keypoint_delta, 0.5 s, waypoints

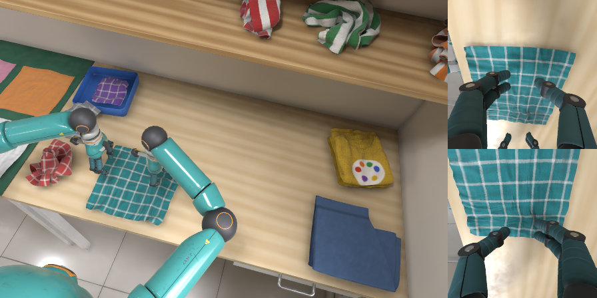R -168 972 498, -7 100 2, 20 -1 98, 40, tips 0 -29 145, 12 28 147, -12 27 147. L -352 969 538, 4 100 -3, 21 3 98, 39, tips 0 29 146, 12 -27 147, -12 -27 147. Base. Camera 1842, 5 84 53, 100 -6 0

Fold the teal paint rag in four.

R511556485515501504514500495t500500500i500500500m500500500 L495559492491501508489501500t500500500i500500500m500500500 B501500500
